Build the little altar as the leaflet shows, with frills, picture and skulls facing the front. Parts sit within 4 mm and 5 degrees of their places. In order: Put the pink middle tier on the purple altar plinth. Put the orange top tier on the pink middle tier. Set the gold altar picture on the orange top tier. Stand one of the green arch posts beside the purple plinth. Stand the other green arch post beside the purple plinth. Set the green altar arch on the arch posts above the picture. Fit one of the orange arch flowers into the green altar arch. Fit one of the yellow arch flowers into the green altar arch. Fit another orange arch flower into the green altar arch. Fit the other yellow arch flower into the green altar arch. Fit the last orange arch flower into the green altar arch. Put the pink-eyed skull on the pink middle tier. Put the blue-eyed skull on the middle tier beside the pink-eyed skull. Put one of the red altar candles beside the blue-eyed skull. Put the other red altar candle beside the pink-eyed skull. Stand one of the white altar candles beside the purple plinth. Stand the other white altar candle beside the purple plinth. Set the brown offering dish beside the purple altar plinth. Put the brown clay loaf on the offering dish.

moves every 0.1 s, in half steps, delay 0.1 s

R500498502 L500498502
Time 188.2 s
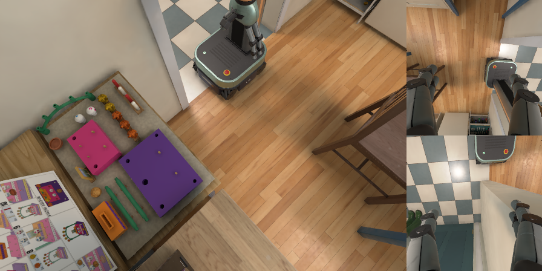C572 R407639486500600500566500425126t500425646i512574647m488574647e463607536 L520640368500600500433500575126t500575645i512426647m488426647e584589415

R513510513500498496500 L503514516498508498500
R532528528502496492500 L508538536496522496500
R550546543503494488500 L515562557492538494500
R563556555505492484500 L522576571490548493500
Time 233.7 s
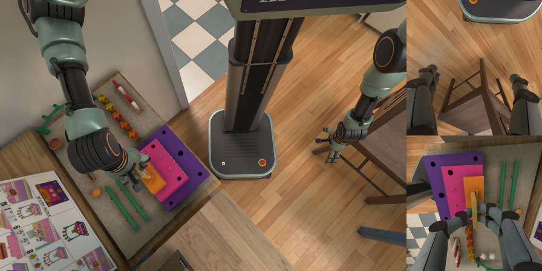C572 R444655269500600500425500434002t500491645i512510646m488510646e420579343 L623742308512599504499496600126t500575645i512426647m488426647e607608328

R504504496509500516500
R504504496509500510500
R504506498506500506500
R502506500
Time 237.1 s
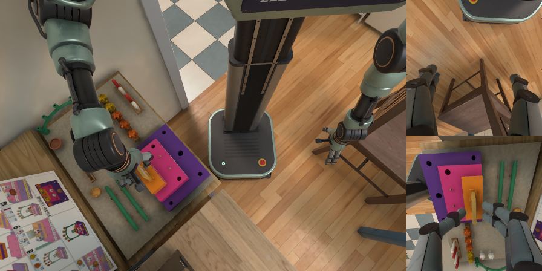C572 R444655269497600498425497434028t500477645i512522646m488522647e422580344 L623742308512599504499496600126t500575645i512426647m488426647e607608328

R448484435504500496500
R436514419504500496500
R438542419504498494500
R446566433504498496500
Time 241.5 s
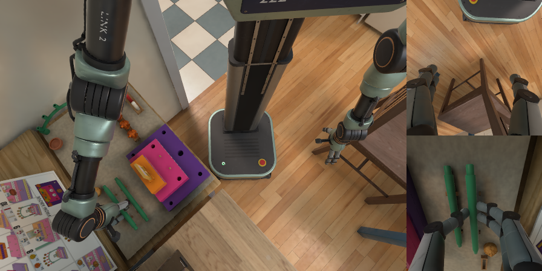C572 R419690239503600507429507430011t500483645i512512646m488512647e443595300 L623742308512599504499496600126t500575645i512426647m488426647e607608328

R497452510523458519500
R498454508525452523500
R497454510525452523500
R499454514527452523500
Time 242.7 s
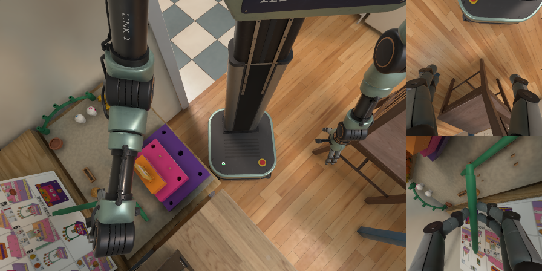C572 R415663245441576526509538408011t500483645i512512646m488512647e455602307 L623742308512599504499496600126t500575645i512426647m488426647e607608328

R499464512525452525500
R501466510525454525500
R504468508527454525500
R508472508529454526500
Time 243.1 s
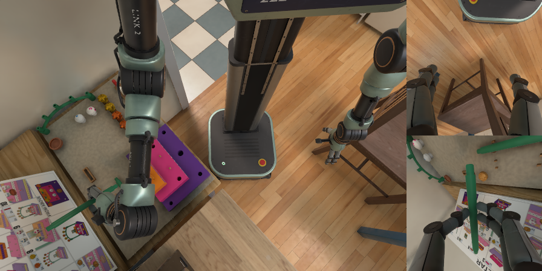C572 R414655247422561515531557424011t500483645i512512646m488512647e460605316 L623742308512599504499496600126t500575645i512426647m488426647e607608328

R510474507529456526500
R514478505532458528500
R516480503532458528500
R516482503532460528500
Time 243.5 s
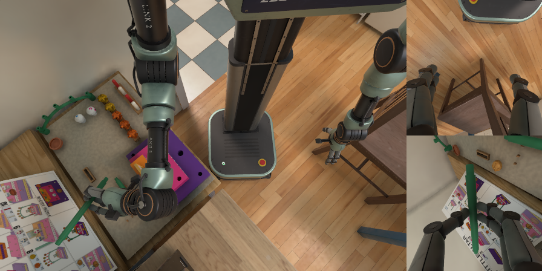C572 R416650247410544500538578450011t500483645i512512646m488512647e468607324 L623742308512599504499496600126t500575645i512426647m488426647e607608328

R516482505532460528500
R516482503532460528500
R516482505532458530500
R516482505532460530500
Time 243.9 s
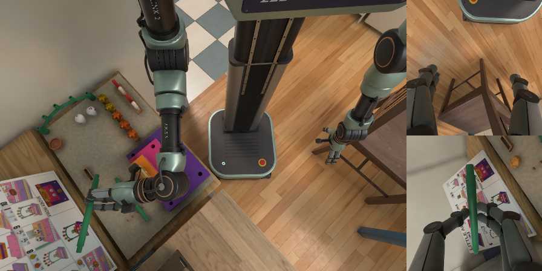C572 R419646247406528481531593481011t500483645i512512646m488512647e473608333 L623742308512599504499496600126t500575645i512426647m488426647e607608328

R520484505532460530500
R524486503532462532500
R528488505532464532500
R530490504532466534500
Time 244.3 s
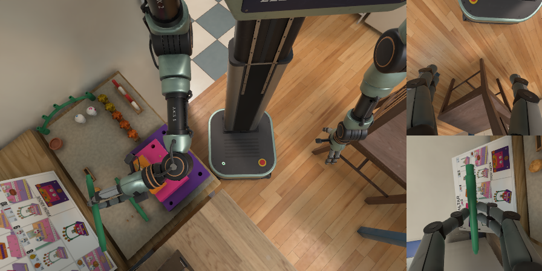C572 R424643247409514460511599510011t500483645i512512646m488512647e475606343 L623742308512599504499496600126t500575645i512426647m488426647e607608328

R532492504530466536500
R536496504530466538500
R540498506530468538500
R544500506530470542500
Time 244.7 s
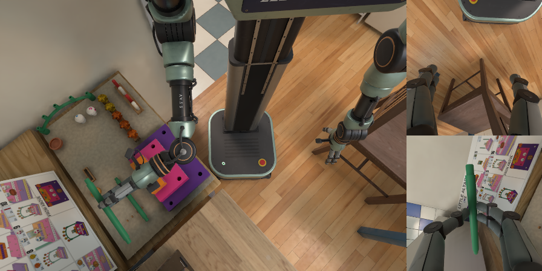C572 R431641247419503441481593531011t500483645i512512646m488512647e477604351 L623742308512599504499496600126t500575645i512426647m488426647e607608328

R542500506528470543500
R542502506528470543500
R544502504528470543500
R544500504528472543500
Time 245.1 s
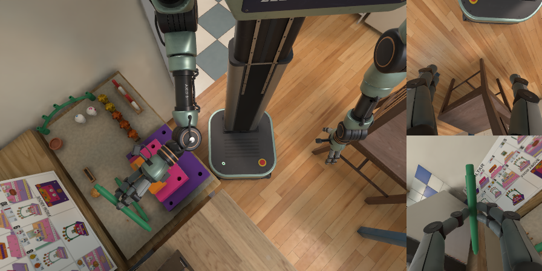C572 R441641248433495425448574542011t500483645i512512646m488512647e479601357 L623742308512599504499496600126t500575645i512426647m488426647e607608328

R544500504528472543500
R544500504528470543500
R544502506528470543500
R544508506526470543500
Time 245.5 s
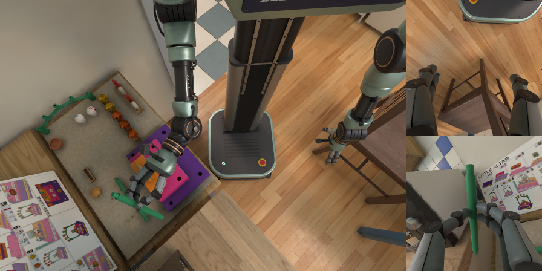C572 R451642248452495413421545541011t500483645i512512646m488512647e478599363 L623742308512599504499496600126t500575645i512426647m488426647e607608328

R544524506526472545500
R538552506522474545500
R530576506516478541500
R518576503510484530500
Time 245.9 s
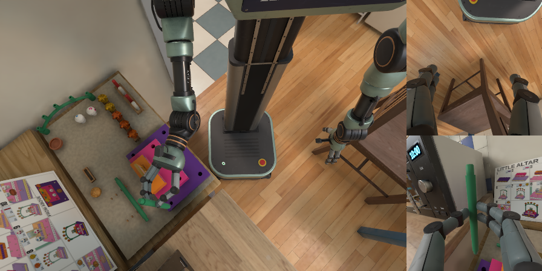C572 R460649249470499405405511530011t500483645i512512646m488512647e477597365 L623742308512599504499496600126t500575645i512426647m488426647e607608328

R508560502505492516500i500494498m500497499
R502532500
hold
hold
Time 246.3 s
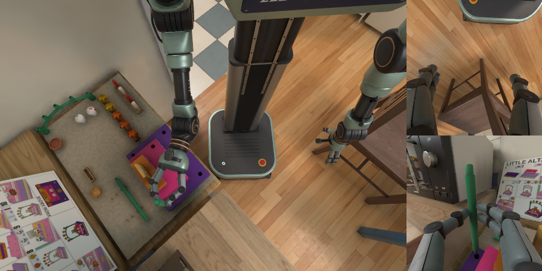C572 R462660249475499403403500525011t500483645i512511646m488512647e476601358 L623742308512599504499496600126t500575645i512426647m488426647e607608328

hold
hold
hold
R498502500
hold
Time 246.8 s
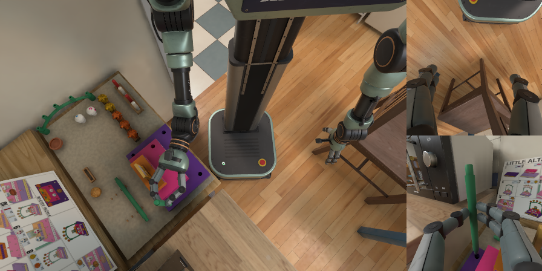C572 R462660249475500403403500525011t500483645i512511646m488512647e476601358 L623742308512599504499496600126t500575645i512426647m488426647e607608328

R498500500
hold
hold
R498504502502500500500
R496508504502500498500
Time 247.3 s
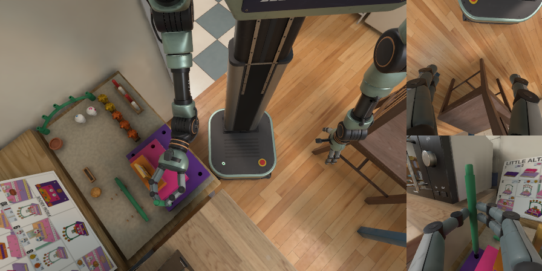C572 R462660249475500403403500525011t500483645i512511646m488512647e476601358 L623742308512599504499496600126t500575645i512426647m488426647e607608328

R498510504
R500508502
R500508500
R500508500
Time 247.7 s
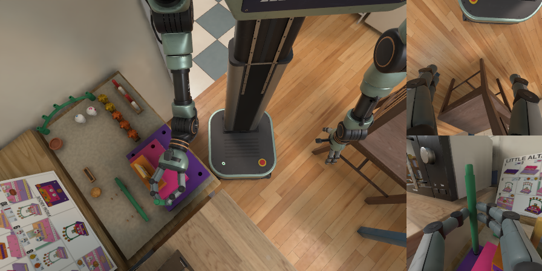C572 R461662249475501403403501525011t500483645i512511646m488512647e476601357 L623742308512599504499496600126t500575645i512426647m488426647e607608328

hold
hold
hold
R498510502
R500518502
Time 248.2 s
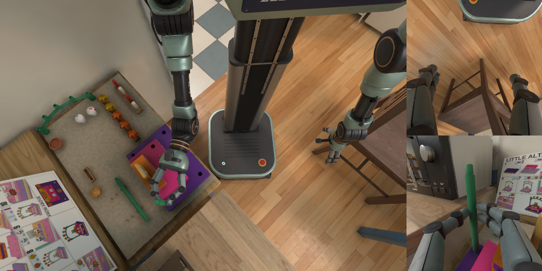C572 R461663249475501403403501525011t500483645i512511646m488512647e476602356 L623742308512599504499496600126t500575645i512426647m488426647e607608328

R500514500
R500504500
hold
hold
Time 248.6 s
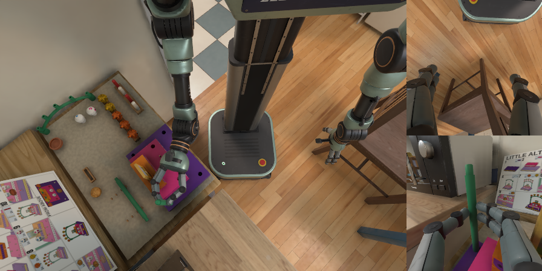C572 R461666249475501403403501525011t500483645i512511646m488512647e476602354 L623742308512599504499496600126t500575645i512426647m488426647e607608328

Rt500502500i500497499m500499500
R500500500t500501500i500499500m500499500
Rt500499500i500502500m500502500
Rt500497500i500503500m500503500
Rt500496500i500504500m500504500
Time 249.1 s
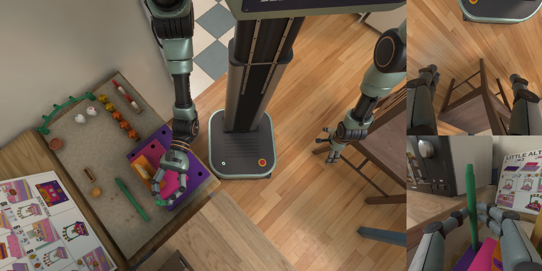C572 R461666249475501403403501525013t500482646i512512647m488512647e476602354 L623742308512599504499496600126t500575645i512426647m488426647e607608328

Rt500494500i500509500m500509500
Rt500497500
hold
hold
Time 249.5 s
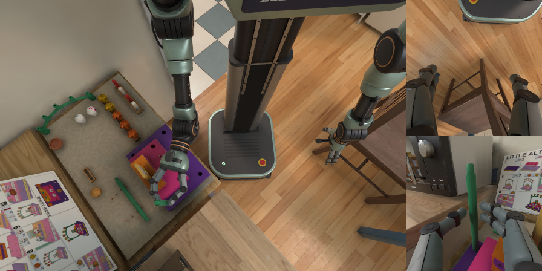C572 R461666249475501403403501525025t500477646i512519647m488520647e476602354 L623742308512599504499496600126t500575645i512426647m488426647e607608328

hold
R503500510
R505500528
R508490546500500498500
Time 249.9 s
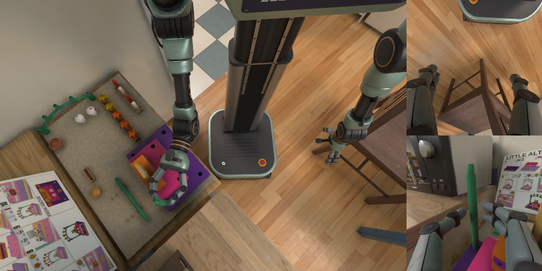C572 R462666251475501403403501525028t500477646i512522647m488522647e476602355 L623742308512599504499496600126t500575645i512426647m488426647e607608328

R509476556498502492500
R505448548495504482500
R495416526492508470500
R482398509486510461500
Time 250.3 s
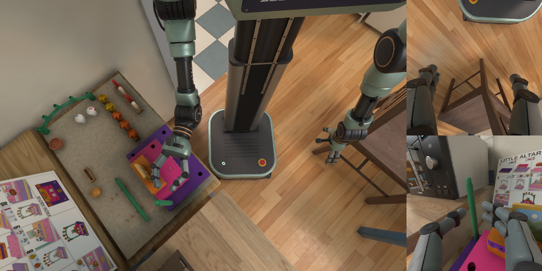C572 R463659260473501404404510527028t500477646i512522647m488522647e478598364 L623742308512599504499496600126t500575645i512426647m488426647e607608328

R472406507478514457500
R467432512470516458500
R461458518464520458500
R459482522460520460500
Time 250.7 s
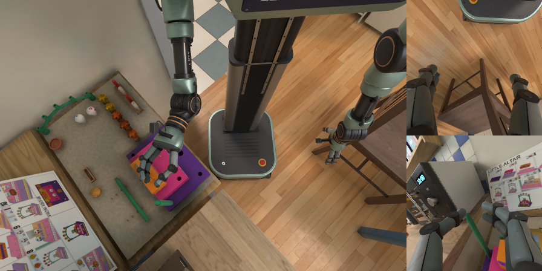C572 R457642262463495407415542532028t500477646i512522647m488522647e478591375 L623742308512599504499496600126t500575645i512426647m488426647e607608328

R457496524458522462500
R459502522458522466500
R461500522456522464500
R463498522458522466500
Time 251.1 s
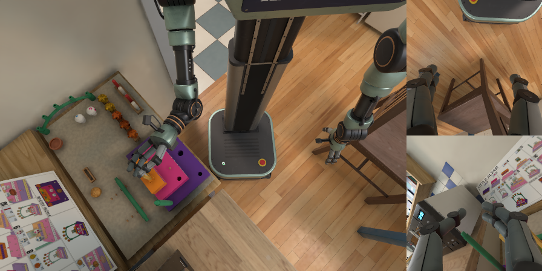C572 R448640268447480418434571526028t500477646i512522647m488522647e478594371 L623742308512599504499496600126t500575645i512426647m488426647e607608328

R465496522458524466500
R467496522458524464500
R471494520458522464500
R471492520458522466500
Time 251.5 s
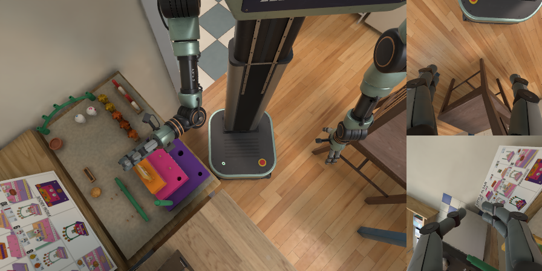C572 R441640272429473435457590509028t500477646i512522647m488522647e481597365 L623742308512599504499496600126t500575645i512426647m488426647e607608328

R471492518458524466500
R469492518456524464500
R469492516458524464500
R467492514458524466500
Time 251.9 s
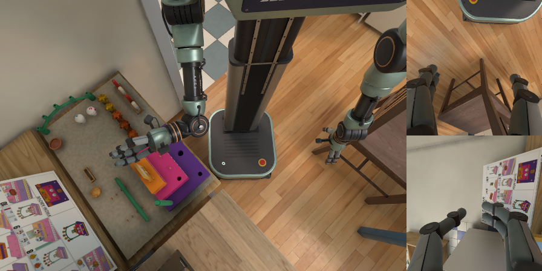C572 R434638277414475456480597485028t500477646i512522647m488522647e483599362 L623742308512599504499496600126t500575645i512426647m488426647e607608328

R467494514458524466500
R467494514458524466500
R467496512458524464500
R466496510458526464500
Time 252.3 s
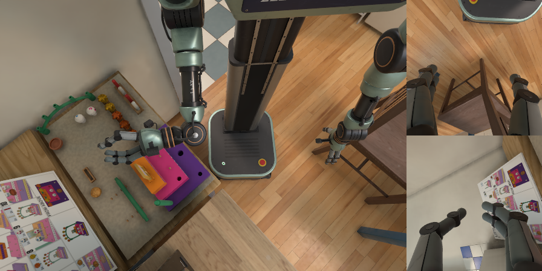C572 R427637280404487477498591459028t500477646i512522647m488522647e483600359 L623742308512599504499496600126t500575645i512426647m488426647e607608328

R468496510458526464500
R470498508460526466500
R472502503462526466500
R476508495460528466500
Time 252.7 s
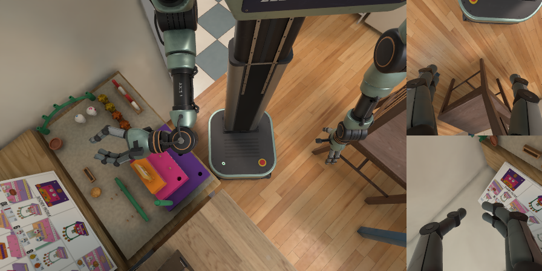C572 R421638282400507496508574433028t500477646i512522647m488522647e478601358 L623742308512599504499496600126t500575645i512426647m488426647e607608328

R480514491460530466500
R485520485462532466500
R491524478464532466500
R497528472466534466500
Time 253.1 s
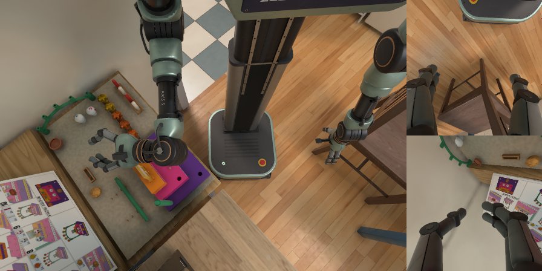C572 R417642280406531511507551414028t500477646i512522647m488522647e470603352 L623742308512599504499496600126t500575645i512426647m488426647e607608328

R502534468466536466500
R506538462468538464500
R510542459470538464500
R510542457470538466500
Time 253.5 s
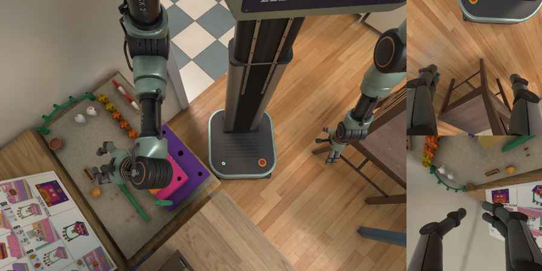C572 R418649273421556523493529405028t500477646i512522647m488522647e461605340 L623742308512599504499496600126t500575645i512426647m488426647e607608328

R512544459468538466500
R512542459470536466500
R512544459468538464500
R512544461470538464500
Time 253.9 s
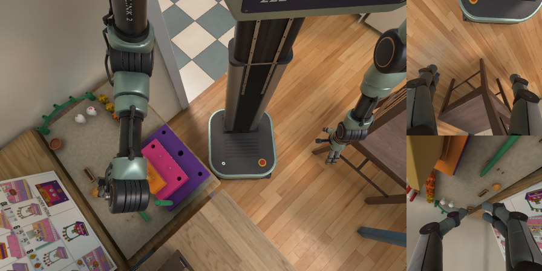C572 R421659265443578527472512405028t500477646i512522647m488522647e453604329 L623742308512599504499496600126t500575645i512426647m488426647e607608328

R512544461468538464500
R512544459468538464500
R512546459468538464500
R514546459468536464500
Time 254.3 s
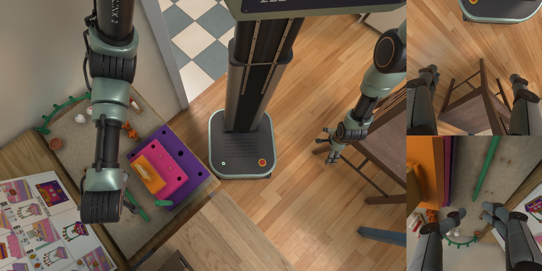C572 R423669256471594519448502415028t500477646i512522647m488522647e444600323 L623742308512599504499496600126t500575645i512426647m488426647e607608328

R514548459468536466500
R512552463472532469500
R509554474481524477500
R507544486487514487500
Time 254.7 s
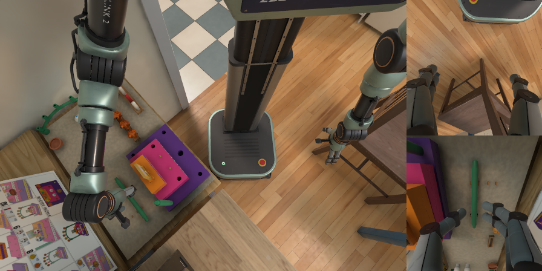C572 R426680247496600504429500430028t500477646i512522647m488522647e439597320 L623742308512599504499496600126t500575645i512426647m488426647e607608328

hold
hold
hold
hold
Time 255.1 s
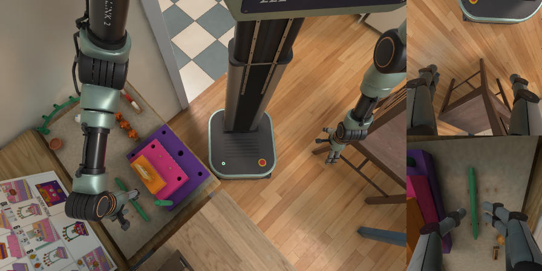C572 R427685246500600500426500433028t500477646i512522647m488522647e440598319 L623742308512599504499496600126t500575645i512426647m488426647e607608328

hold
hold
R502498502
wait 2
R502516502
R502532504
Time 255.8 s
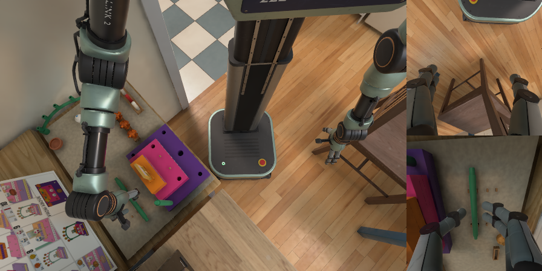C572 R427685246500600500426500433028t500477646i512522647m488522647e440598319 L623742308512599504499496600126t500575645i512426647m488426647e607608328

R502542504
R502540502
R502532500
R502524502
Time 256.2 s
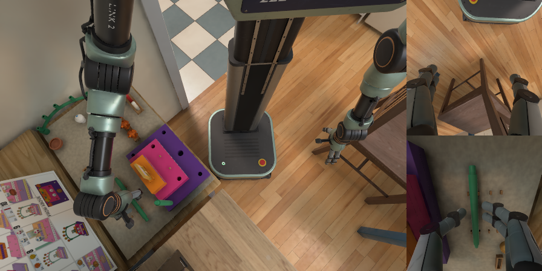C572 R427692246500600500426500433028t500477646i512522647m488522647e444599316 L623742308512599504499496600126t500575645i512426647m488426647e607608328

R500510502
hold
hold
Rt500505500i500496500m500495500
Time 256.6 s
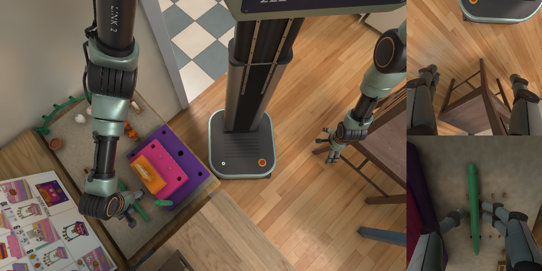C572 R427696246500600500426500433028t500477646i512522647m488522647e445600314 L623742308512599504499496600126t500575645i512426647m488426647e607608328

Ri500495500m500494500
Rt500505500i500495500m500494500
Rt500505500i500495500m500494500
Rt500505500i500495500m500494500
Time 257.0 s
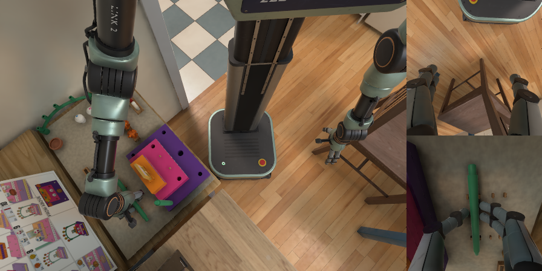C572 R427696246500600500426500433017t500482646i512517647m488517647e445600314 L623742308512599504499496600126t500575645i512426647m488426647e607608328

Rt500505500i500495500m500494500
Rt500501500i500495500m500499499
Rt500503498i500498499m500496498
Rt500507497i500497498m500494497
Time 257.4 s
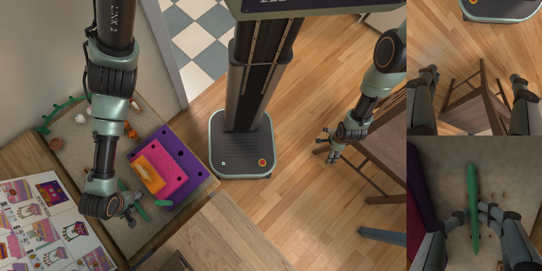C572 R427695246500600500426500433013t500484646i512514647m488514647e445600314 L623742308512599504499496600126t500575645i512426647m488426647e607608328

R500500502m500495498
R500498502i500496499
R500488502i500496499
R500474502500498500500
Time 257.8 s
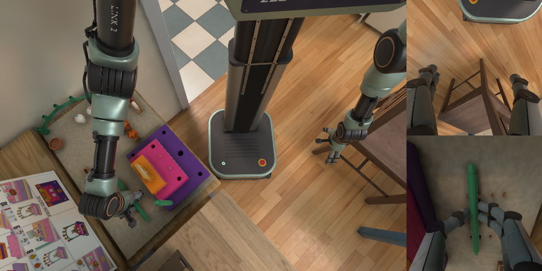C572 R427695246500600500426500433011t500485645i512514647m488513647e445600314 L623742308512599504499496600126t500575645i512426647m488426647e607608328

R498454508504492504500
R495438518510484507500
R492430532521472515500
R488422541529460520500
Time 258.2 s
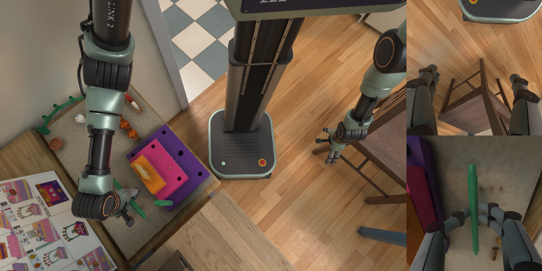C572 R426686248496600505432501427011t500485645i512514647m488513647e442599318 L623742308512599504499496600126t500575645i512426647m488426647e607608328

R488424545531456522500
R486424545533456524500
R486430543535456524500
R488436539535456524500
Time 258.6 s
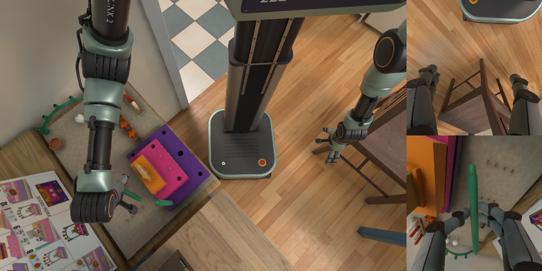C572 R423670257476594522456510411011t500485645i512514647m488513647e441598322 L623742308512599504499496600126t500575645i512426647m488426647e607608328

R490446535535456522500
R489454529537456522500
R489460525537456522500
R489468521537458524500
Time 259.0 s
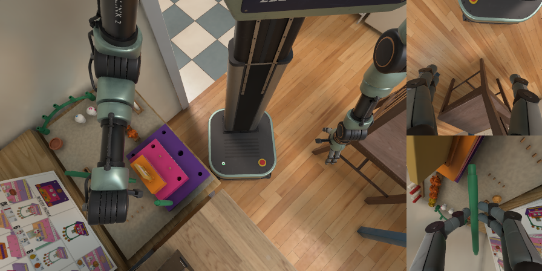C572 R420660264453582533483529406011t500485645i512514647m488513647e446601324 L623742308512599504499496600126t500575645i512426647m488426647e607608328

R491472519537458524500
R491474517537458522500
R491476517535458522500
R491476519537456524500
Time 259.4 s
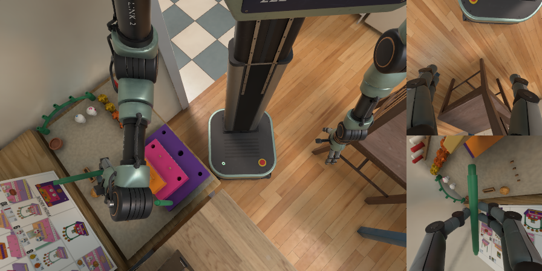C572 R418654267432564535504551414011t500485645i512514647m488513647e456605325 L623742308512599504499496600126t500575645i512426647m488426647e607608328

R491476520537456524500
R491476519537456522500
R489476519535458522500
R489476519535458524500
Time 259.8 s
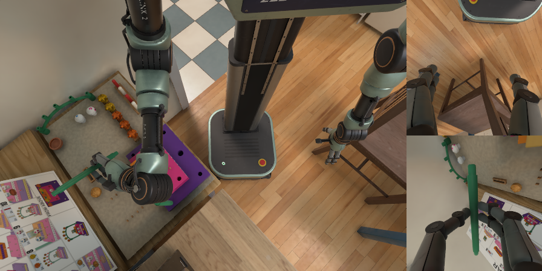C572 R415649271414544526518573434011t500485645i512514647m488513647e463606332 L623742308512599504499496600126t500575645i512426647m488426647e607608328

R489476519535458524500
R489478521537456522500
R489476521537456522500
R487476523535458522500
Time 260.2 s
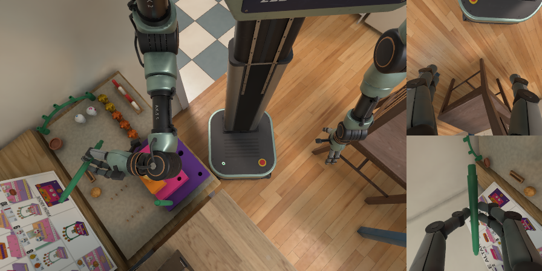C572 R413644274404526507522590462011t500485645i512514647m488513647e467605344 L623742308512599504499496600126t500575645i512426647m488426647e607608328

R487476523535458524500
R489478521535460524500
R491484520537460526500
R493490520538462528500
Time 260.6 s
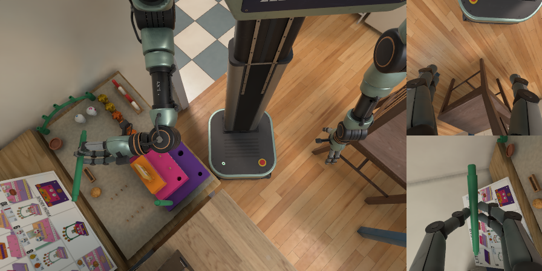C572 R411639277402511483513599492011t500485645i512514647m488513647e465599358 L623742308512599504499496600126t500575645i512426647m488426647e607608328

R497496522540464530500
R499500520538466532500
R501508518538468534500
R505514518538470536500i500495498m500496499
